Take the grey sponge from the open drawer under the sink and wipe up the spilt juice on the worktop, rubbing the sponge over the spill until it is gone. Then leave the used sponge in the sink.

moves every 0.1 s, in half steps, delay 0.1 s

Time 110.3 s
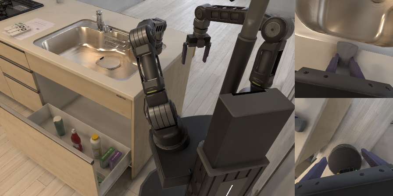C542 R573672514500600500598500520110e627594450 L514700543488599509555499583032e500611458

L478502466
hold
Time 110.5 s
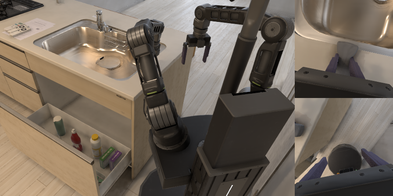C542 R573672514500600500598500520110e627594450 L512700539488599509555499583032e499609454

hold
hold
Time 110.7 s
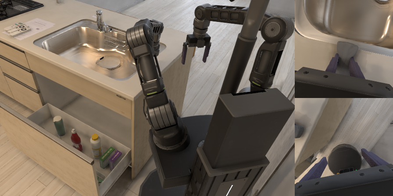C542 R573672514500600500598500520110e627594450 L512700539488599508555500583032e499609454

L480478501498492501500
L458458506500486500500e489504499
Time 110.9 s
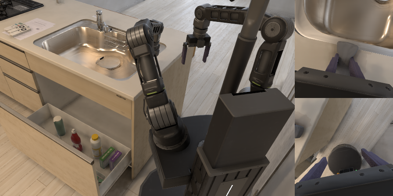C542 R573672514500600500598500520110e627594450 L510698539488599507553500585032e499609454

L441464517500478500500
L427482528500472500500
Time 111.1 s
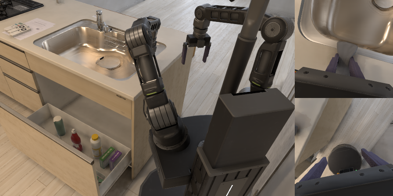C542 R573672514500600500598500520110e627594450 L504694540487599506546500589032e497610454

L417492537500470500500
L409498540501468502500
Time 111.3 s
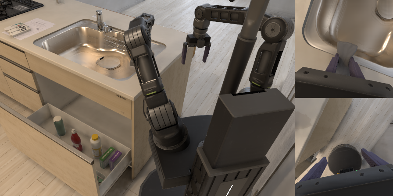C542 R573672514500600500598500520110e627594450 L494693544487599504536500593032e496613458

L408502539501468502500
L409510537501468502500
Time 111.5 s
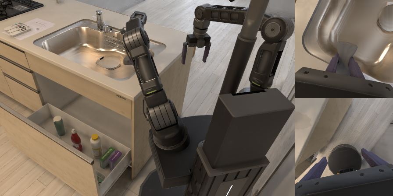C542 R573672514500600500598500520110e627594450 L484694549487599503524501597032e495618463

L420528534501470502500
L432548527501472502500
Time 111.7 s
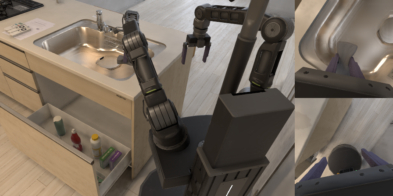C542 R572672514500600500598500520110e627594450 L475697553487599501512501599032e494625468

L451572519501478502500
L469590510501486502500
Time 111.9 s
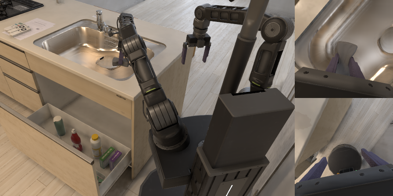C542 R572672514500600500598500520110e627594450 L469705555486599499503501600032e493631472

L483596504503490500500
L492598499503490500500
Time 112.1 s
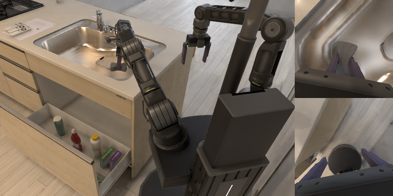C542 R572672514500600500598500520110e627594450 L466715555486599499499501600032e492635474

L496598498501490502500
L494598499501492502500e490546516
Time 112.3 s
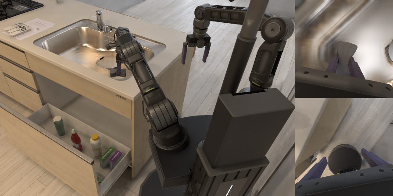C542 R572672514500600500598500520110e627594450 L466727555486599499495501600032e491639475

L494588499503492500500
L496576498502492499500
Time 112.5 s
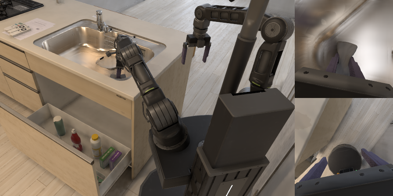C542 R572672514500600500598500520110e627594450 L465737555486599499492500600032e490644477

L499556498
L497538500501496502500
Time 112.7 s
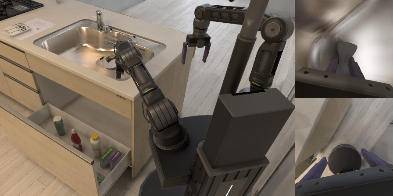C542 R572672514500600500598500520110e627594450 L465744555486599498490500599032e490648478

L499518498
hold
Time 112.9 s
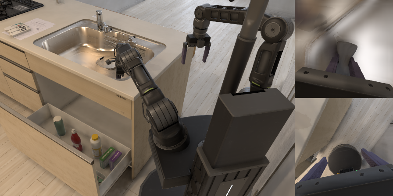C542 R573672514500600500598500520110e627594450 L464746555486599499488500599032e490649479

hold
hold
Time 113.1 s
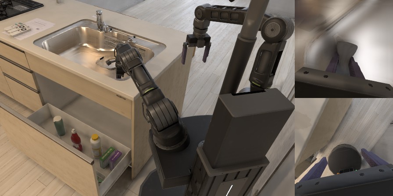C542 R573672514500600500598500520110e627594450 L464746555486599499488500599032e490649479

L502502499500500500540
L502500499500500500540
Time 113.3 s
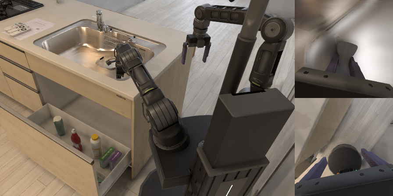C542 R573672514500600500598500520110e627594450 L464746555486599499488500599032e490649479

L500500497500502500540
L500500497500502500534
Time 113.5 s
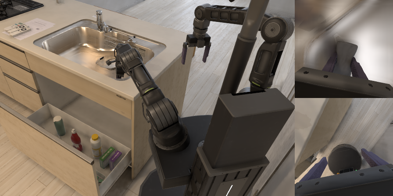C542 R572672514500600500598500520110e627594450 L464747555486599499489500599053e490649479

hold
hold
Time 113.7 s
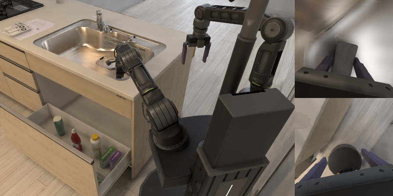C542 R572672514500600500598500520110e627594450 L464747555486599499489500599071e490649478

hold
hold
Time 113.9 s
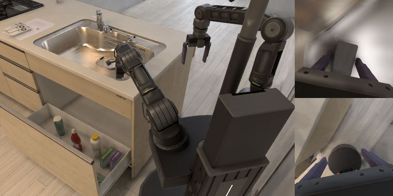C542 R572672514500600500598500520110e627594450 L464747555486599499489500599076e490649478

L503484497
L503462495
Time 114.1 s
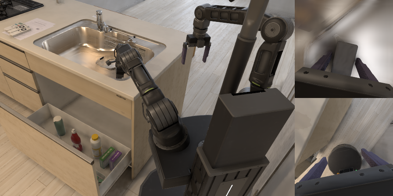C542 R572672514500600500598500520110e627594450 L465745555486599499489500599076e490648478

L504440492
L504422489
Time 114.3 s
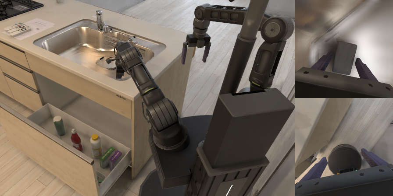C542 R572672514500600500598500520110e627594450 L465740555486599499489500599076e490644477

L506410485
L506406479
